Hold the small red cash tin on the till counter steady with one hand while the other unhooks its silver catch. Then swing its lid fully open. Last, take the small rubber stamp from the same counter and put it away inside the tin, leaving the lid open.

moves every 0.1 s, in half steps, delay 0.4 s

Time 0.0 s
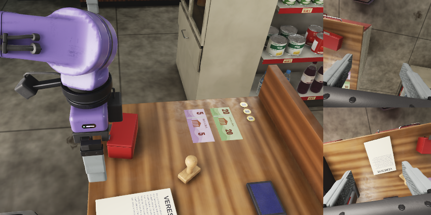C542 R479608335500600500487500599094e398541318 L458597462500600500487500599094e377554482

hold
R499504504499494498500 L503510495496494501500
R497510511499482496494 L508526485488486501500
R494518522498466492500 L515550473478474504500
R491526534497452490495 L525572462469464507500
R488532541496440486500 L531590454461454509500
R486538547494430485495e489496476 L535602447456446514500e535544522
R485540550491426484500e496500470 L538608442453442519500e541552522
R486540554491424484496e499500475 L539610439452442523500
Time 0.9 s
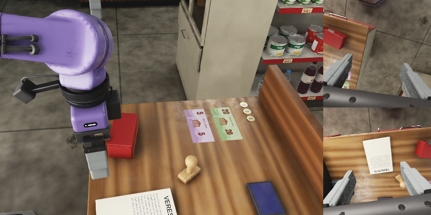C542 R479610337503600500474501597083e397541317 L460602459499600492477508597094e379555482

R486540554489422484500 L539610439451444526500
R486540554487422483495 L539608439450446530500
R483542552483424484500 L538608442451448534500
R483540552481424484495 L540608441452450538500
R483540552479426485500 L540608441451452542500
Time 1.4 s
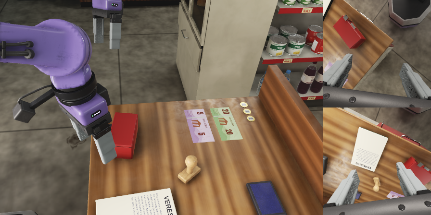C542 R476618348515599499430511570074e396540313 L468624447496591459439530574094e387564485

R485540552479426483495 L540606441453456546500
R485542552477426484500 L539600446454462546500
R485540552475426484495 L536594449458466545500
R483540552471428485500 L530580457463474539500
R483540552469428486495e499502548 L522562467472480533500
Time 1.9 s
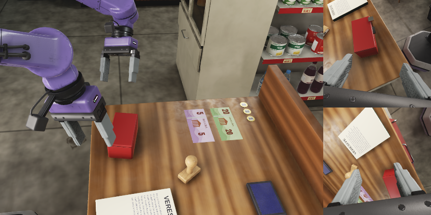C542 R473627359528596497406528518059e396540314 L476648434494569428410527534094e399580485

R483540552469430486500 L515540477481486522500
R483540552467430484496
R483540552465430485500 L503506495
R483540552463432485495
R483540552461432486500e500514560
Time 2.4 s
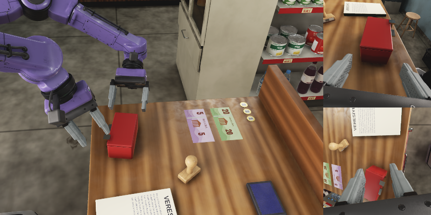C542 R470636371540592496416535460049e397541321 L483666425493545411400502509094e410603478

R483540552459434486496e513520548
R483538550459438486500e524524535
R486534545461444488500e532526526
R490528538468452488500e531526521
R491522529475462490500e527522515
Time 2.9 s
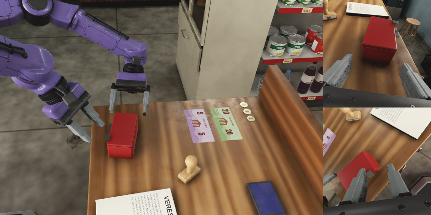C542 R466645382552585496453524415036e397543334 L483667424494543410400500507094e411607476

R493516521484476494500e519516509
R496508509491488496497e509508504
R499502504498496499497
hold
hold
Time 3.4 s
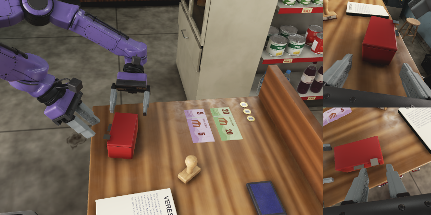C542 R464652391561579495489502401036e403548340 L483667424494543410400500507094e411607476

hold
hold
R514520498 L499508480
R529538498500500500497 L500516461
R539550498e539536512 L497518443
R537548498e544538502 L499514444
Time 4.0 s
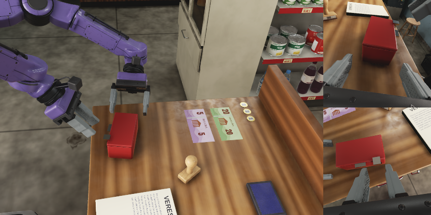C542 R463652392561579496493500400033e404549341 L483667424494543410400500507094e411607476

R524532498e534528497 L497506459
R510516497500500500478 L499500480500500500460
R502502499 L498498494498500499460
L498498501498500501473
hold
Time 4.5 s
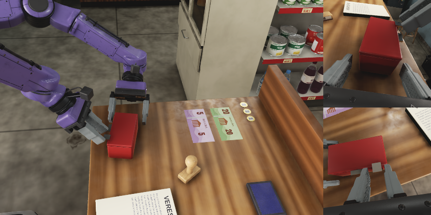C542 R470660392561579495493500400030e410555343 L483670415493543410400500507094e412607474

L500500500500500500500
Re527516472
Re553534444
Re571552425
Re571564420
R500500500e568574423
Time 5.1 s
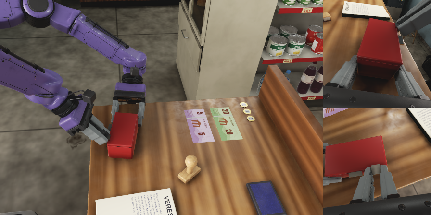C542 R470661392561579495493500400017e412556342 L483670414493543410400500507070e413607473

Re561582429
R498500501502498499500e551582438
R496502501500498494500e531558462
R490504501501498487500
R482508503499498480500
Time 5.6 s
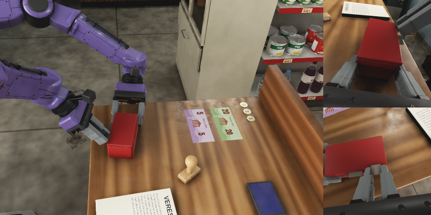C542 R470661391561579495492499400017e425567329 L483670414493543410400500507070e413607473

R474514503499498473500
R469522502498498469500
R471530502498498469500
R482532501497498468500
R488532501498498469500
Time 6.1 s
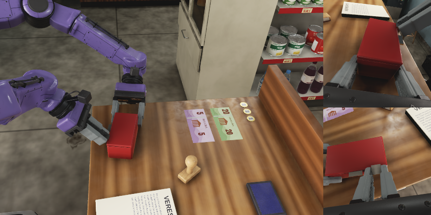C542 R470661391567574495492500400017e431577323 L482670413493543410400500508070e413607473

R496530501498500476500
R500526500497500482500
R502518499499500488500
hold
hold
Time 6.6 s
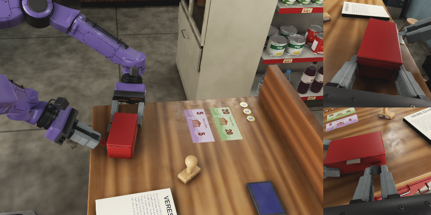C542 R464666392584555494493500400018e429577336 L482670414494543410400500507070e413607473

hold
R502504499499500502540
R502504499499500502540
R502502499501500502534
hold
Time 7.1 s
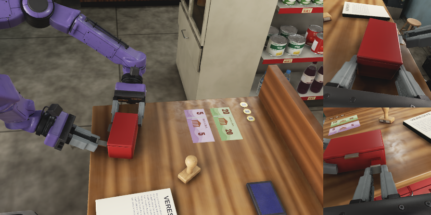C542 R464668392589546494493500400017e427579343 L483670414494543410400500507070e413607474

hold
hold
R502500499
R514496498
R526494497
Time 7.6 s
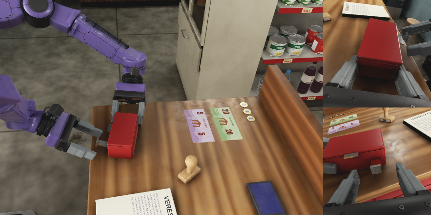C542 R464669392588547494493500400072e428580342 L483670414493543410400500507070e413607474

R534492497
R531492498
R518486499
R506478500
R502462501
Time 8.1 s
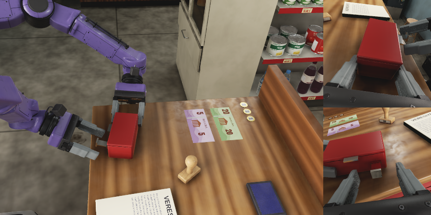C542 R467668392588547494493500400072e428579341 L483670414494543410400500507070e413607473

R506450500
R514442498
R524438498
R534440497
R545444498e494474471
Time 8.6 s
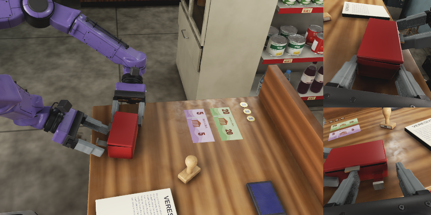C542 R470664392588547494493500400072e428578338 L483670414493543410400500507070e413607473

R555452495
R561462496
R563474495
R561484496
R557494495
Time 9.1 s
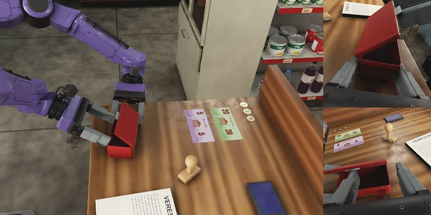C542 R477651391588547494493500400072e427571332 L483670414494543410400500507070e413607474

R547500497
R534504497
R522504498
R512504499
hold
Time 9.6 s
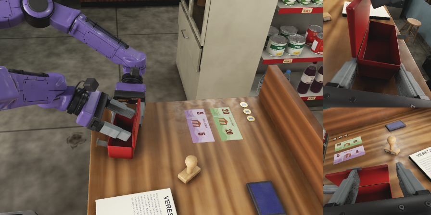C542 R490647390588547494493500400072e428571327 L483670414494543410400500507070e413607473

R502500499
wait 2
R484490500 L500500500500500500524
R465476501 L499500504
R461456502499500502500 L501500525
R474442497499498504497 L502496551
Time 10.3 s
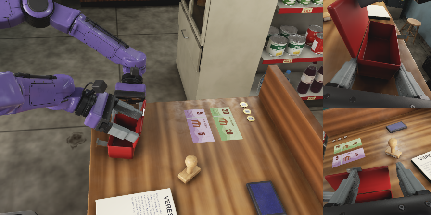C542 R494647390588547494493500400072e429574326 L483670414494543410400500507070e413607473

R499440490500498506500 L505484579
R523450479500498508497 L508474595
R554470469501498512500 L507468593
R580492457500498515496 L505468579
R598520450500496516500 L503478549
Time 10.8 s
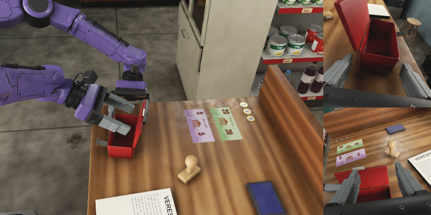C542 R488640390587548494494500400069e427569325 L483670419494543410400500507094e412607474

R608542448501494518496
R606562448501494518500
R596574451501494518500
R576576460502496516500
R556566470501496512500
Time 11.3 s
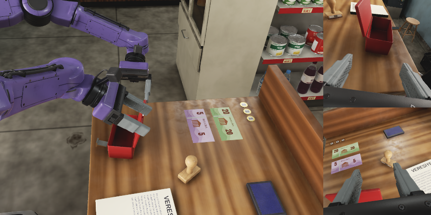C542 R502636382582557496496499400058e428570315 L484664436494543410400500507094e410608478

R531542485
R513520494501498502497
hold
hold
hold
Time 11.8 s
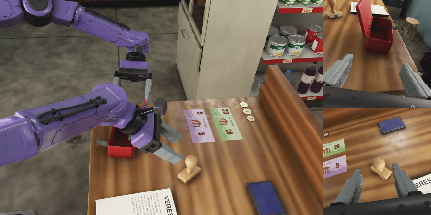C542 R520651373575567499499500400058e433583310 L484664436494543410400500507094e410608478

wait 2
R513516501500500500497
R527530499
R537542500
R541540499
R539536500
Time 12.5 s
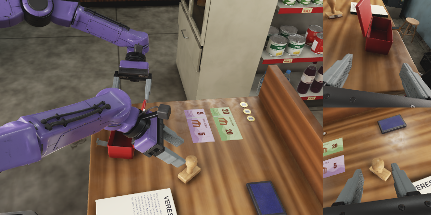C542 R521653373574567500500500400055e434585310 L484664436494543410400500507094e410608478

R535532499
R523520500
R511510501500500500460
R502500499500500500460
R499500498500500500460
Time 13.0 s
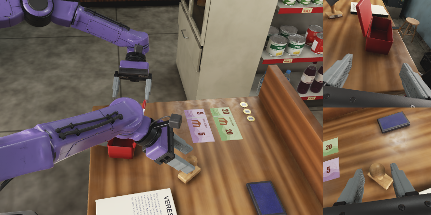C542 R529660373574567499500500400052e436593315 L484664436494543410400500507094e410608478

hold
hold
R500500500500500500478
R500494500
R493470504
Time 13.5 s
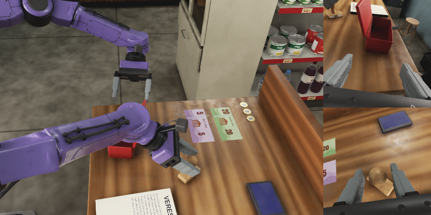C542 R531663373574567500500500400052e436596317 L484664436494543410400500507094e410608478

R484438511500496500500
R468402521500488500500
R449382533501478502500 L498498501
R427380545499472504500e473420462
R410388558499470504500e471424469
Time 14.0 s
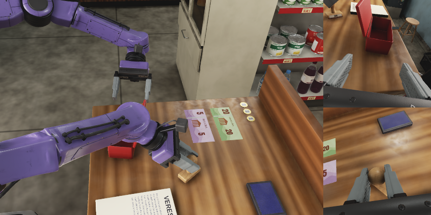C542 R531662373574567500500500400030e436595316 L484664436494543410400500507094e410608478

R398402565499468502500e468430474
R390410569501468502500
R387416571501468502500
R390422568501470502500
R400444560500474500500
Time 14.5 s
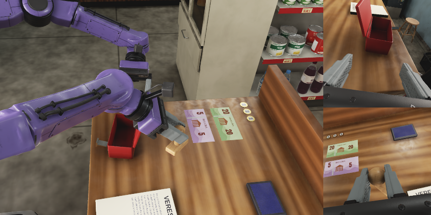C542 R520639380573568511515500401030e432580309 L484664436494543410400500507094e410608478

R415472552500478500500
R435514543500480500500
R451550532500482500500
R467592524502478499500
R476618517502476499500
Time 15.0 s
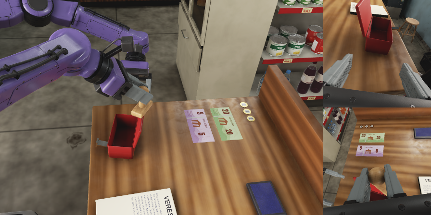C542 R497621395568568526536500407030e425568305 L484664436494543410400500507094e410608478

R482620511502480499500
R486600508501486498500
R491562505
R494528502
R498508499500500500500
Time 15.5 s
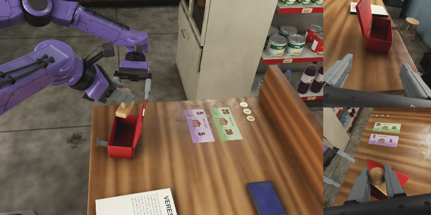C542 R486633402564568537550500413030e427572305 L484664436494543410400500507094e410608478

hold
hold
R500524500
R500546500
R500568500
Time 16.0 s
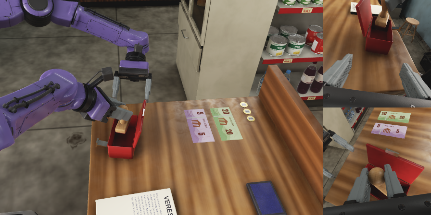C542 R484646403562567541555500417030e431579305 L484664436494543410400500507094e410608478

R502568499
R500560500
R498546501
R498526501
hold
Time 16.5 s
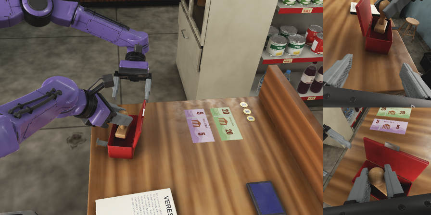C542 R484653403562567541555500417030e432582306 L484664436494543410400500507094e410608478

hold
hold
R499502498500500500510
hold
hold
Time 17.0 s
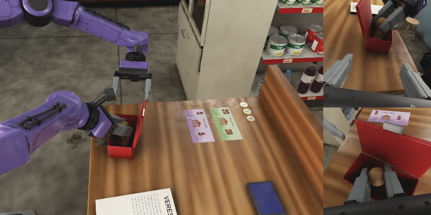C542 R484662403562567541555500417030e434588307 L484664436494543410400500507094e410608478

hold
R493490496
R482476488
R472456483
R467440478
R467426478
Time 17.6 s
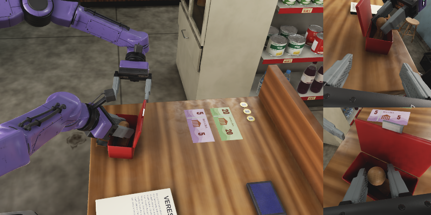C542 R484662403562567541555500417040e434588307 L484664436494543410400500507094e410608478

R472416481
R477414485
R482422488
R488442493
R495468495
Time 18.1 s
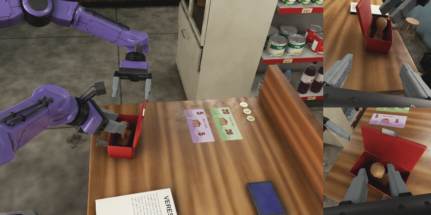C542 R479653399562566541555500417040e431582302 L484664436494543410400500507094e410608478

hold
hold
hold
hold
hold
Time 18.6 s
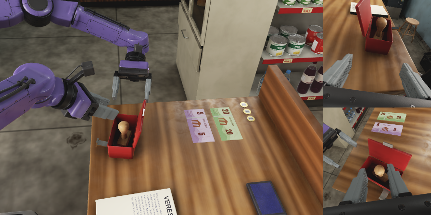C542 R475638397562567541555500417040e426574297 L484664436494543410400500507094e410608478

hold
hold
hold
hold
hold
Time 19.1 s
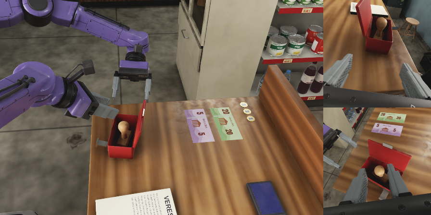C542 R475638397562567541555500417040e426573297 L484664436494543410400500507094e410608478

hold
hold
hold
hold
hold
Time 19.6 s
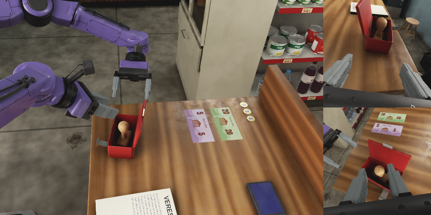C542 R475638397562567541555500417040e426573297 L484664436494543410400500507094e410608478

done
